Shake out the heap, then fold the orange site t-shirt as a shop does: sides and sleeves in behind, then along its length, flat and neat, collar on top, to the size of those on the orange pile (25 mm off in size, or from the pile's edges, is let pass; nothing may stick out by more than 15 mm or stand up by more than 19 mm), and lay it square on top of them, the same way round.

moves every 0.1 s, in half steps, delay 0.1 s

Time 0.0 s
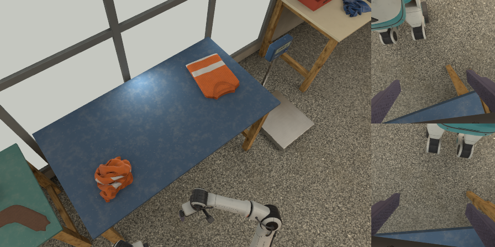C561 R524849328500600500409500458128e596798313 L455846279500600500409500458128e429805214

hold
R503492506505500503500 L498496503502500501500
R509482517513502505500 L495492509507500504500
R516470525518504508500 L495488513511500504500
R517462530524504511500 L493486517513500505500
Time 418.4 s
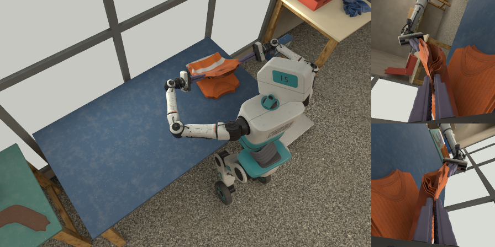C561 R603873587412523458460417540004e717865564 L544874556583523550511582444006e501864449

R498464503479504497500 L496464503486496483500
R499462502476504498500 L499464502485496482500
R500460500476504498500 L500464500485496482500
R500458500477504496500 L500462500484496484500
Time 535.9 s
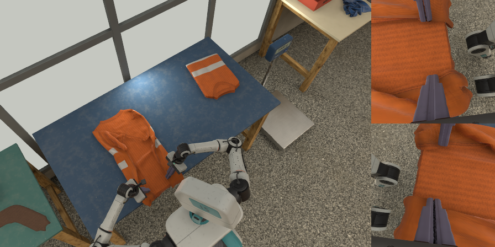C561 R486920395466590473438500578007e581876429 L459919375533591526562500421000e411874289

L497492501496500503511
R500498500 L499492502496500503500
L499492502498500503505
R500498500 L497494501498500503500
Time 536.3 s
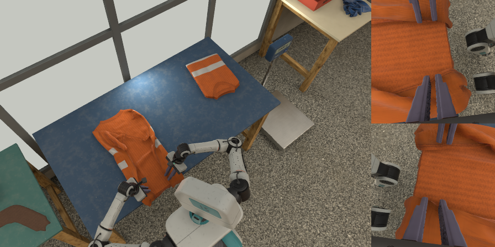C561 R486919395466590473438500578022e581876429 L459917375531592524562500421015e410873291

R502498501500502500504 L497496501495500504508
R503494504 L497496501495500504500
R502488508500500500507 L496496503496500507507
R503480511 L496498500496500507500
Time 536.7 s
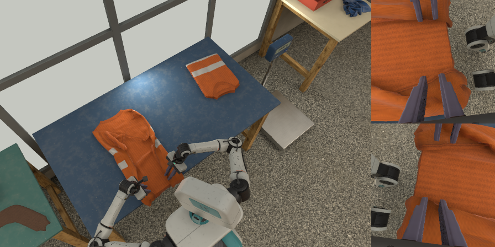C561 R487918396465590473438500579029e582875429 L458916376528593522562500421030e410872294

R505474516 L495498502494500506507
R507468520 L495498502494500506500
R508466523500500500505 L495498502497500505505
R508466523 L495500502497500505500
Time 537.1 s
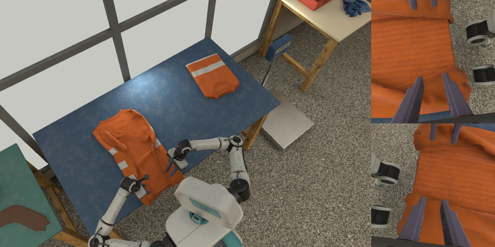C561 R488912400465590473438500579034e583872430 L457916376523595519562500421042e411871298

R507468520 L495500502495500504504
R507470520 L495500502496500503500
R505474516 L497500501498500503500
R502486508
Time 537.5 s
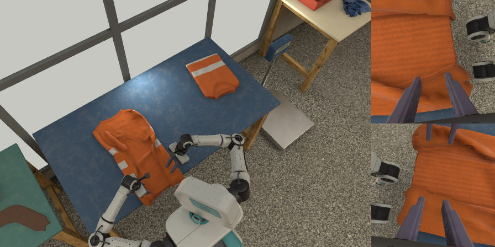C561 R490905404465590473438500579034e584869431 L456916376521596516562500421046e411870300

R501496503 L500500500
hold
R500500500
hold
L500502500
L500506500
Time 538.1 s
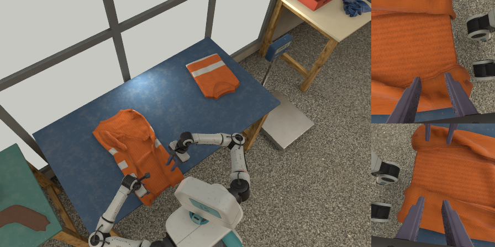C561 R490904405465590473438500579034e584868431 L456916376520597516562500421046e411870300

L500508500
L500508500
L500508500
L500508500
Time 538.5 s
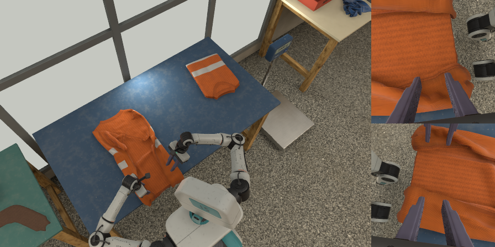C561 R490904405465590473438500579034e584868431 L456917376520597516562500421046e411871300

L500508500
L500508500
L500508500
L500506500
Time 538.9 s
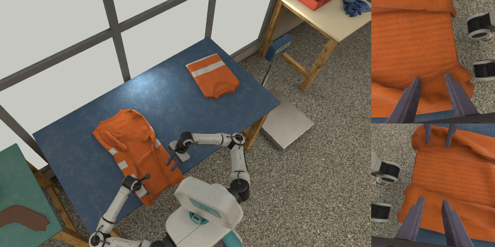C561 R490904405465590473438500579034e584868431 L456919376520597516562500421046e411872299

L500506500
L500508500
L500508500
L500508500
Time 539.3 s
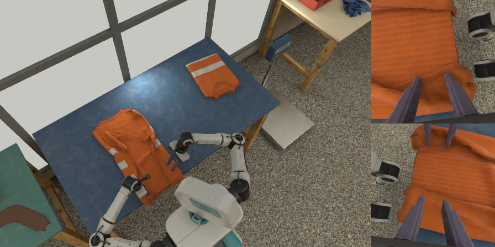C561 R490904405465590473438500579034e584868431 L456921376520597516562500421046e411872299

L500508500
L500500500
hold
hold
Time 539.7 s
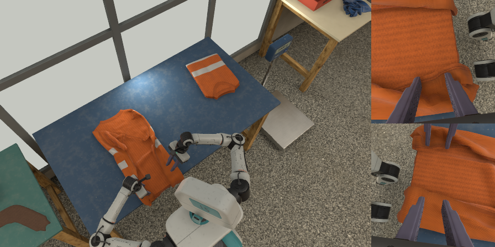C561 R490904405465590473438500579034e584868431 L456921376520597516562500421046e411872299

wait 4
L500504500
L500506500
L500506500
L500508500500500500496
hold
L500508500
L500510500
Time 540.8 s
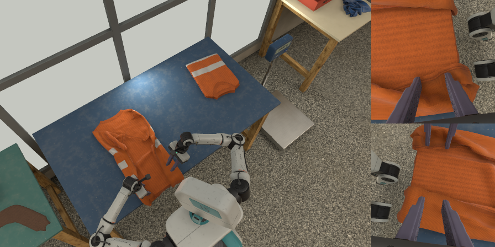C561 R490904405465590473438500579034e584868431 L456921376520597516562501421046e411872299

hold
hold
L500508500500500500496
hold
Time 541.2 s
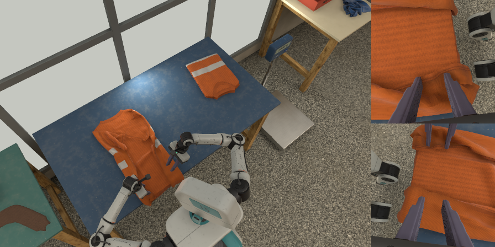C561 R490904405465590473438500579034e584868431 L456921376520597516562501421039e411873299

L498508499500500500496
hold
L500510500498500499496
hold
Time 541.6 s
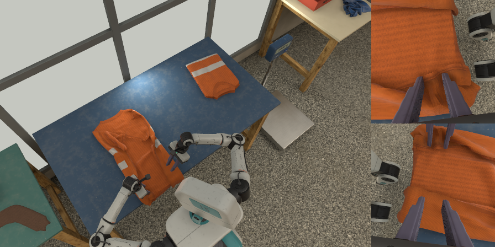C561 R490904405465590473438500579034e584868431 L456921376520597516562501421032e411873299

L498508499500500500495
hold
L501510498499500502496
hold
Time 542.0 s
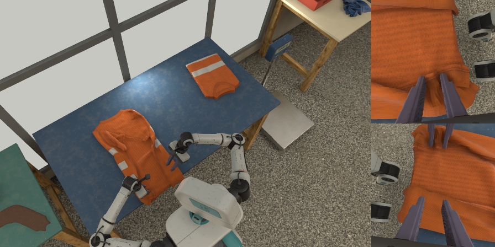C561 R490904405465590473438500579034e584868431 L456921376520597516562501421025e411873299

L501510498498500499495
hold
L498510499500500500495
hold
